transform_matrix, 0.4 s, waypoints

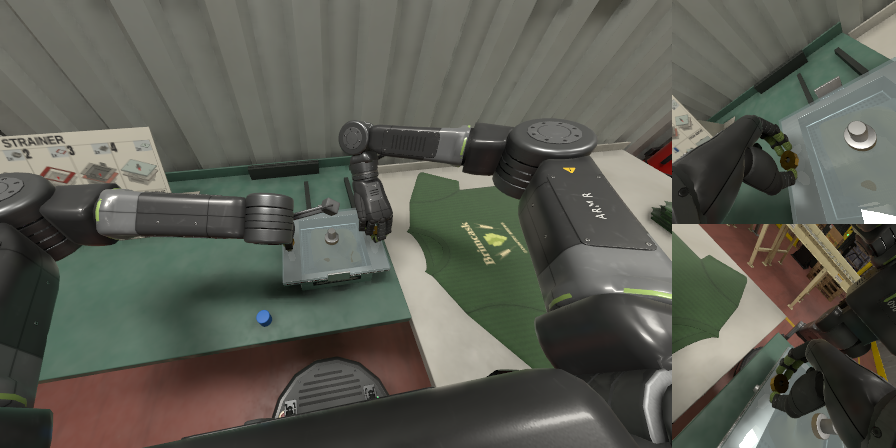R 409 -164 108, 0 1 -100, -98 -19 0, 26, tips 16 24 125, 24 66 125, 7 65 125, -10 40 66, -21 39 60. L 411 53 109, 0 0 -100, -98 -18 0, 26, tips 14 -24 124, 24 -65 125, 6 -65 125, -10 -40 66, -22 -39 60. Base. Head -9 49. Camera 79 -13 555, 63 -10 -77, -16 -99 0
right matrix: 0.190 -0.982 -0.005 0.409 -0.982 -0.190 0.013 -0.164 -0.014 0.002 -1.000 0.108; gripper: 0.026; thumb: 0.016 0.024 0.125; index: 0.024 0.066 0.125; middle: 0.007 0.065 0.125; ring: -0.010 0.040 0.066; little: -0.021 0.039 0.060
left matrix: 0.184 -0.983 0.001 0.411 -0.983 -0.184 -0.003 0.053 0.003 -0.001 -1.000 0.109; gripper: 0.026; thumb: 0.014 -0.024 0.124; index: 0.024 -0.065 0.125; middle: 0.006 -0.065 0.125; ring: -0.010 -0.040 0.066; little: -0.022 -0.039 0.060
base: 0.000 0.000 0.000
head: -0.157 0.864

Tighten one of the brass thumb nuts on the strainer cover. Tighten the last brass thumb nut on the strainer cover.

right matrix: 0.259 -0.966 -0.004 0.408 -0.966 -0.259 0.011 -0.163 -0.012 0.001 -1.000 0.108; gripper: 0.007; thumb: 0.017 0.045 0.119; index: 0.023 0.058 0.123; middle: 0.006 0.058 0.122; ring: -0.010 0.041 0.063; little: -0.021 0.039 0.057
left matrix: 0.252 -0.968 0.000 0.411 -0.968 -0.252 0.004 0.053 -0.004 -0.001 -1.000 0.108; gripper: 0.006; thumb: 0.018 -0.049 0.117; index: 0.023 -0.055 0.122; middle: 0.006 -0.054 0.121; ring: -0.010 -0.040 0.063; little: -0.021 -0.039 0.057
head: -0.170 0.859
